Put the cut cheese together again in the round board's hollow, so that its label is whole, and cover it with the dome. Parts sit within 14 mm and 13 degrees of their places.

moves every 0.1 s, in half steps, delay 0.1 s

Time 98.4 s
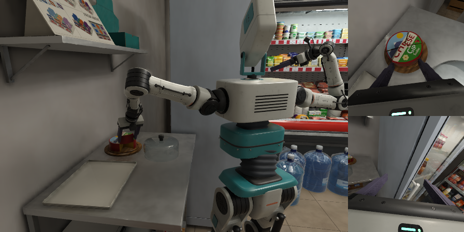C514 R653505577442536573572481567128e719551528 L428606532471583548586500551084e464513436

L499542502
L499528504
L495518507
L495514509
L496512505
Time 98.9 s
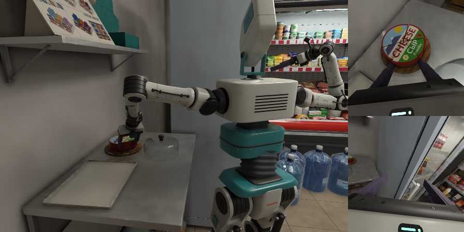C514 R653505577442536573572481567128e719551528 L427616533471583548586500552084e461520439

L499512502500500500510
L500506500500500500507
L500502500
hold
hold
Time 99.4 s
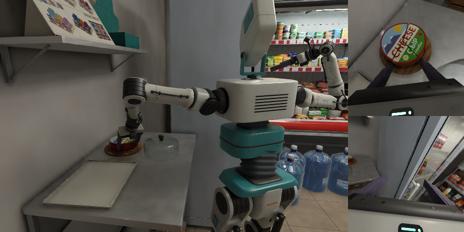C514 R653505577442536573572481567128e719551528 L427618534471583548586500551094e460522440

hold
hold
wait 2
L502478494
L507456487
L510440484
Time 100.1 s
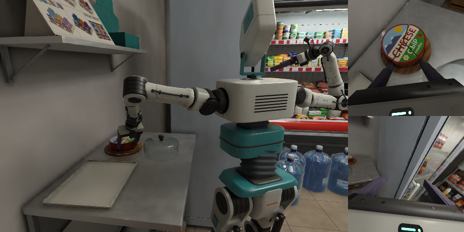C514 R653505577442536573572481567128e719551528 L427615533471583548586500552091e461521439

L513434486502502501500
L529440491505512504500
L544452496507524505469
L552468497509530503500
L556478498511532504500
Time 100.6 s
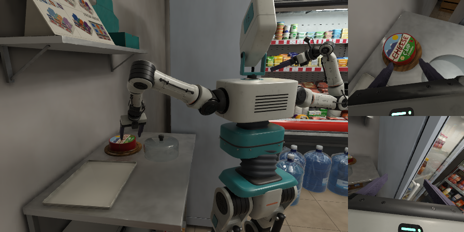C514 R653505577442536573572481566128e719551528 L435599530475580555591500541091e469507433

L556484498513532505500
L556484498511532504500
L558484499512534502500
L560486498513534500500
L562486498513534500500
